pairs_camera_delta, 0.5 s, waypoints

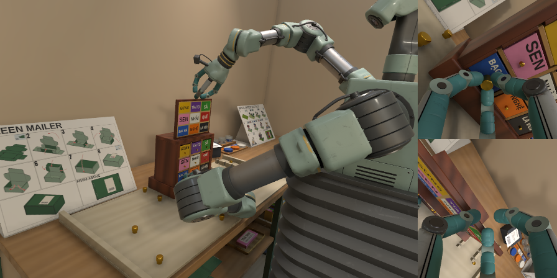R -37 -171 959, -59 60 54, 24 -51 82, 21, tips 0 -18 147, 16 9 146, -16 10 147. L -82 153 941, -80 -22 56, 9 -97 -24, 12, tips 0 13 146, 12 -7 146, -12 -7 146. Base. Camera 456, 9 -97 -24

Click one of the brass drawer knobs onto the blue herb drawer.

R: position x=-2 y=+7 z=+2 rotation rx=+0.0 ry=+0.0 rz=-0.6 grip=+7 thumb thumb_x=+0 thumb_y=-9 thumb_z=+2 index index_x=+0 index_y=+0 index_z=+0 middle middle_x=-2 middle_y=-2 middle_z=+0 | L: position x=+0 y=+1 z=+0 rotation rx=-0.1 ry=-0.1 rz=-0.2 grip=+19 thumb thumb_x=+0 thumb_y=+10 thumb_z=+0 index index_x=+8 index_y=-5 index_z=+0 middle middle_x=-8 middle_y=-5 middle_z=+0 | base forward=+0 left=+0 turn_left=+0.0
